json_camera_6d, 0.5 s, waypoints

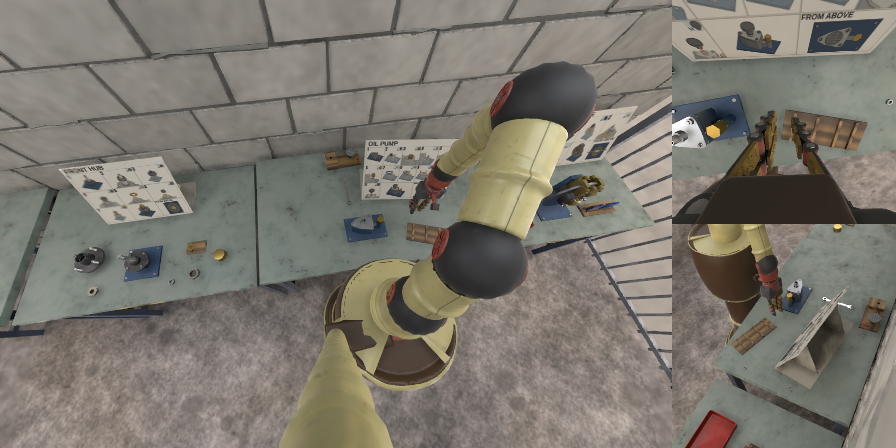R 352 -72 982, -2 38 93, 100 -1 2, 23. Base. Camera 1027, 0 -38 -93
{"arm": {"position": [0.352, -0.072, 0.982], "rotation": [-0.018, -0.926, 0.377, 1.000, -0.010, 0.024], "gripper": 0.023}, "base": [0.000, 0.000, 0.000]}

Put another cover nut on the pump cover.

{"arm": {"position": [0.528, -0.064, 1.027], "rotation": [0.271, -0.890, 0.367, 0.963, 0.251, -0.100], "gripper": 0.023}, "base": [0.000, 0.000, 0.000]}
